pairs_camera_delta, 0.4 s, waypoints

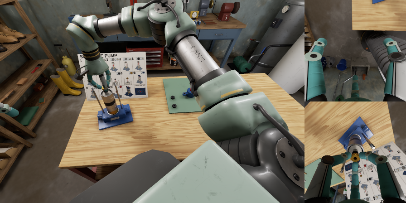R -229 -73 588, 0 67 75, -56 -62 55, 23, tips 0 -20 147, 17 10 146, -16 9 146. L -412 61 272, 0 67 74, 82 -42 38, 142, tips 0 82 147, 71 -41 147, -71 -41 147. Base. Head -35 48. Camera 640, 0 -67 -74

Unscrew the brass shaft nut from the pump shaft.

R: position x=-1 y=-2 z=-3 rotation rx=-0.2 ry=+39.4 rz=+43.6 grip=+2 thumb thumb_x=+0 thumb_y=-1 thumb_z=-1 index index_x=+1 index_y=+1 index_z=+0 middle middle_x=-2 middle_y=+1 middle_z=+0 | L: position x=+0 y=+0 z=+0 | base forward=+0 left=+0 turn_left=+0.0
